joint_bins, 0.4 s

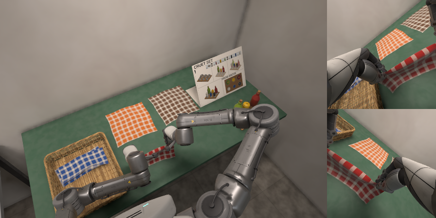R joints 75 77 -90 119 -134 47 -109, 554 -270 133, 2 0 -100, 99 15 2, 0, tips 17 42 135, 26 54 136, 7 54 136, -12 51 131. L joints 51 13 -70 115 14 -114 94, 526 -68 133, 3 1 -100, -99 -15 -3, 0, tips 18 -44 134, 25 -57 136, 6 -59 136, -11 -52 131. Torso joints 762. Base. Camera 1 -39 1165, 59 -22 -78, -36 -93 -1

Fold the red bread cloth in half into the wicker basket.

151 140 132 132 159 134 109 0 128 128 128 128 128 128 128 128 128 128 128 128 177 148 120 147 186 124 167 0 128 128 128 128 128 128 128 128 128 128 128 128 127 128 128 128
